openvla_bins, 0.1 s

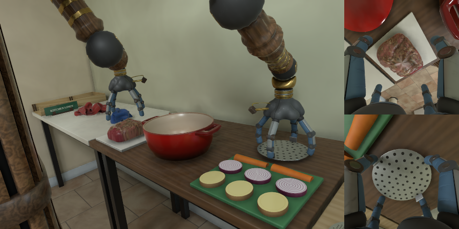R 412 111 887, 11 96 26, 74 -26 62, 170, tips 0 -95 179, 92 0 180, 0 95 179, -92 0 180. L -229 -17 1199, 11 96 26, 76 9 -64, 195, tips 0 110 179, 110 0 179, 0 -110 179, -110 0 179. Base. Camera 416, -11 -96 -26

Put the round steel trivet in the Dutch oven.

128 128 128 128 128 128 201 128 130 128 126 128 128 128 126 128 130 128 128 128 128 128 128 128 128 255 128 128 128 128 128 128 128 128 128 128 128 128 128 128 128
